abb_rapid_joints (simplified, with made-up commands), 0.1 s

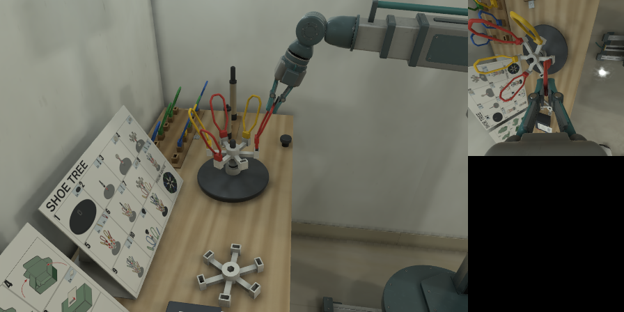R joints 8 92 44 45 5 -71 -101, 675 -73 269, 36 3 -93, -93 -3 -36, 5. Torso joints 705. Base. Camera 652 834 749, 12 -80 -59, -99 -14 -1
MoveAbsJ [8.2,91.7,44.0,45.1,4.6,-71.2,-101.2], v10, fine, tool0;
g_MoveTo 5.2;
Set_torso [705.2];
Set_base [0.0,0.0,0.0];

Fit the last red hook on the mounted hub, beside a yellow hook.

MoveAbsJ [8.0,90.6,41.8,43.0,4.2,-69.5,-100.7], v100, fine, tool0;
g_MoveTo 0.0;
